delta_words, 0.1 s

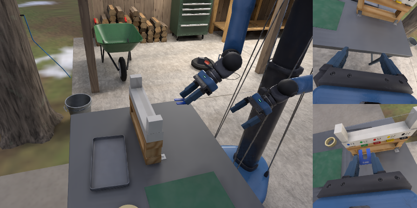R 138 488 736, -75 63 -21, -28 0 96, 37. L 384 590 747, -77 63 -11, -20 -7 98, 94. Base. Camera 1578, 2 58 81, 100 -4 0

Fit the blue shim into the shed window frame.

R left 8 down 31 near 38 tipnear 1 ccw 1 tipleft 2 close 11 L right 0 B500500500
